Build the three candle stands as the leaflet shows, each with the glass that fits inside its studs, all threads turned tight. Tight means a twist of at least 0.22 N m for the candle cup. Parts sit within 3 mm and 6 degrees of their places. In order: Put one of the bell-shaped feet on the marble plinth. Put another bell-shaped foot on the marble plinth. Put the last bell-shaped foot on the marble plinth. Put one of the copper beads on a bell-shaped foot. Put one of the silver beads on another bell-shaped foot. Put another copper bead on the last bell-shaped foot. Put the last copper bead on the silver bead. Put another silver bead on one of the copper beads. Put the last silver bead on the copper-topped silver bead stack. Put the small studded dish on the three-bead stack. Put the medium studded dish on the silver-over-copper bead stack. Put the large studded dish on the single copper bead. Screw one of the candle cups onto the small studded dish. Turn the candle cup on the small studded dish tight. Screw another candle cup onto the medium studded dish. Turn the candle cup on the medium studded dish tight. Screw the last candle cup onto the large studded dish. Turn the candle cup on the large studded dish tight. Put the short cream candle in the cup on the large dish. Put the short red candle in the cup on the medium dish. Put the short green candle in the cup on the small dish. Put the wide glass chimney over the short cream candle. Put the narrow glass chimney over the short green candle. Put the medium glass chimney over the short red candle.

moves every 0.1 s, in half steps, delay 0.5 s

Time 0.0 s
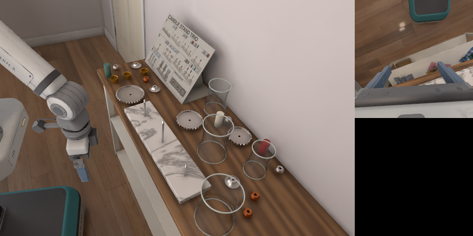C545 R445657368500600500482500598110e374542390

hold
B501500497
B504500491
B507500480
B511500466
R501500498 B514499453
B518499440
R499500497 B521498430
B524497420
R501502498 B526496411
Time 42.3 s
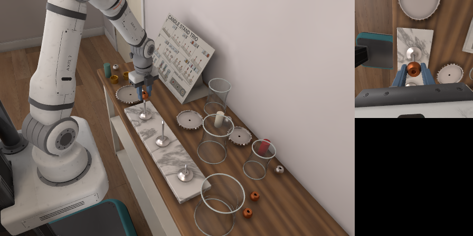C545 R477678467500600500578500562032e445546417

R500564500
R500542500502500501497
R500520500502500501497
R500506500500500500497
hold
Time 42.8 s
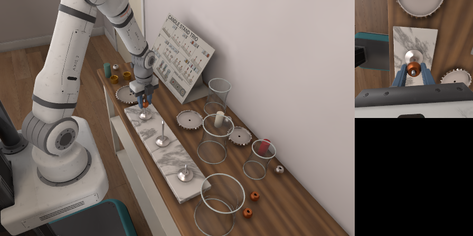C545 R477691467500600500578500562032e450551424

R500502500500500500497
R500502500500500500522
hold
hold
hold
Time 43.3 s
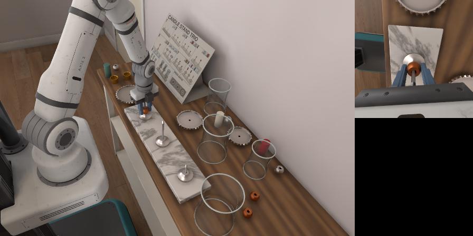C545 R477699467500600500578500562032e455557431

hold
hold
R500494500
R500470500
R498444499
R495426507502496501500
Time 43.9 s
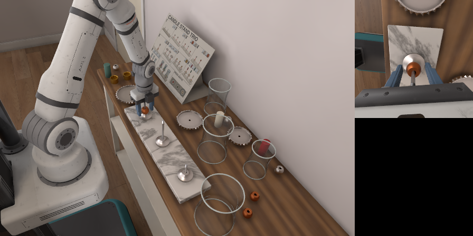C545 R477699467499600500578500562054e455557431

R488424521502494501500
R475438553503488503500
R461458582504482506500
R454480596506478508500
R451492599507476509500
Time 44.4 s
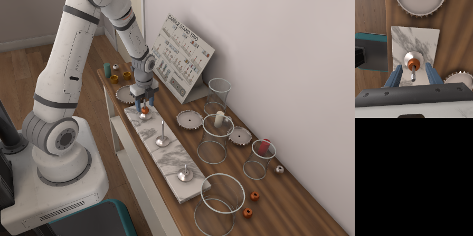C545 R477691467500600500578500563054e452553427

R450498601509474510500
R450504601509472510500
R450506601509470512500
R450506601509470512500
R448504600506470513500
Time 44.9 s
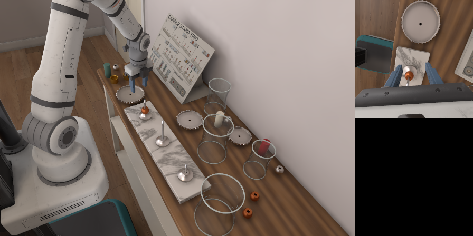C545 R468679485495600504568501574054e444550425

R448504600506468513500
R449506599506468513500
R449506599506468513500
R451506599505470515500
R451508599504472514500
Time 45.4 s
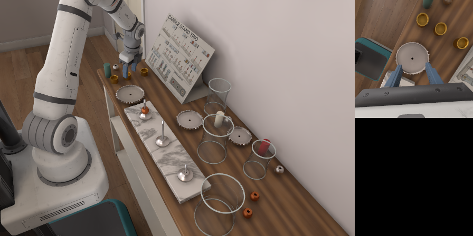C545 R454679512484598508546501589054e442559439

R452516595504474512500
R451524593502474511500
R455540586502478511500
R463558576501480509500
R477562549502486507500
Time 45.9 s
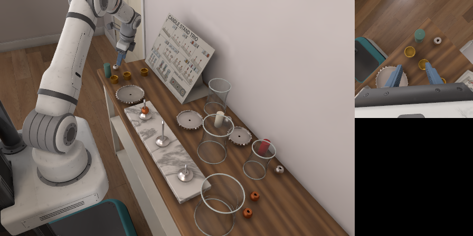C545 R440681539470595505518501598054e440574456

R488556523501492504500
R496532505501496503500
R499512502
hold
hold
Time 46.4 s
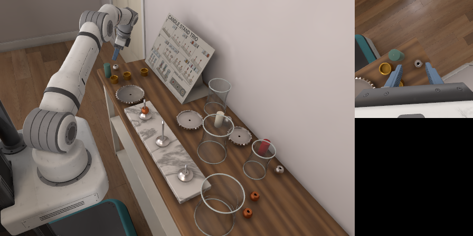C545 R428691561461592498496501600054e437605473

R500518500
R500536500
R500548500
R502546501
R501542498
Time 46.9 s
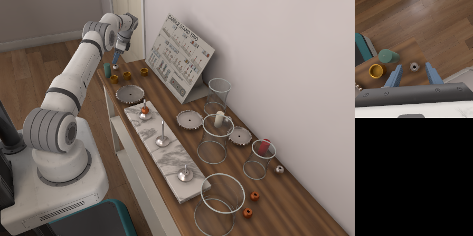C545 R427697563460592497493500600054e437616476

R500536500
R500520500
R500506500
hold
hold
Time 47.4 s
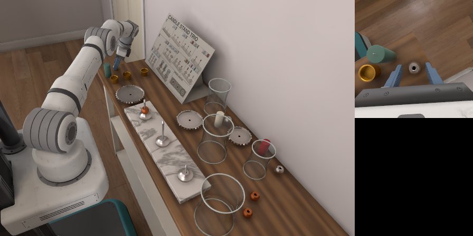C545 R427707563460592497493500600054e437622477

R500500500500500500475
hold
hold
hold
hold
hold
